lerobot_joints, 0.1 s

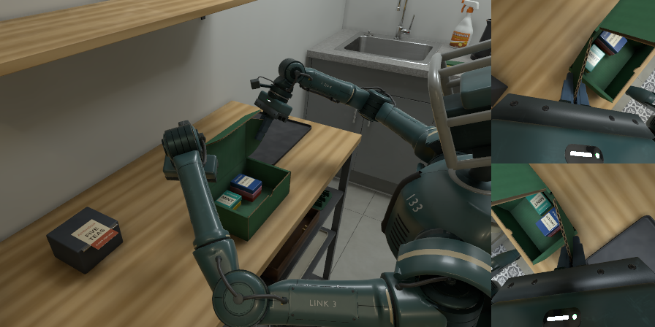R joints 91 45 -65 85 -83 85 -17, 563 -185 1028, 28 43 -86, 85 -53 1, 3. L joints 83 25 -50 74 -96 95 -22, 587 102 1028, 21 -46 -86, -92 -40 -1, 2. Torso joints 295. Base. Camera 160 676 1558, 38 -74 -55, -89 -46 0
{"right_j1.pos": 90.5, "right_j2.pos": 44.6, "right_j3.pos": -65.4, "right_j4.pos": 84.9, "right_j5.pos": -83.4, "right_j6.pos": 85.4, "right_j7.pos": -16.6, "right_grip.pos": 2, "left_j1.pos": 83.3, "left_j2.pos": 25.5, "left_j3.pos": -50.2, "left_j4.pos": 73.6, "left_j5.pos": -96.3, "left_j6.pos": 94.7, "left_j7.pos": -22.3, "left_grip.pos": 2, "t1.pos": 294.9, "forward.pos": 0.0, "left.pos": 0.0, "turn_left.pos": 0.0}

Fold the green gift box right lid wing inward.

{"right_j1.pos": 90.7, "right_j2.pos": 46.2, "right_j3.pos": -66.3, "right_j4.pos": 90.7, "right_j5.pos": -87.3, "right_j6.pos": 82.9, "right_j7.pos": -4.3, "right_grip.pos": 3, "left_j1.pos": 82.6, "left_j2.pos": 26.8, "left_j3.pos": -51.0, "left_j4.pos": 79.6, "left_j5.pos": -99.6, "left_j6.pos": 93.2, "left_j7.pos": -10.3, "left_grip.pos": 3, "t1.pos": 294.8, "forward.pos": 0.0, "left.pos": -0.2, "turn_left.pos": 0.0}
